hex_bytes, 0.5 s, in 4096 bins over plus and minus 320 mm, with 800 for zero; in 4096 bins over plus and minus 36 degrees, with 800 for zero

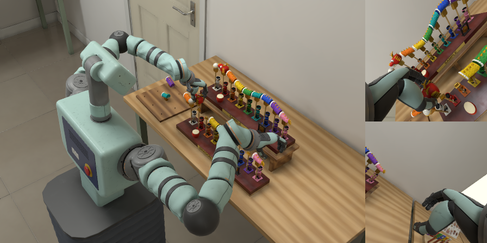R 266 1019 983, 33 94 10, 90 -34 28, 39, tips 12 14 104, 20 65 105, 6 65 105. L 46 1172 1448, -3 100 -2, -80 -4 -59, 27, tips 13 -20 104, 20 -60 105, 6 -59 105. Base. Camera 1381, -1 67 74, 100 2 0

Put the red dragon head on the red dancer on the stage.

80180080080080080082D80080080080080080080080080080A7FE82D800800800D96800800800800800800800800800800800800
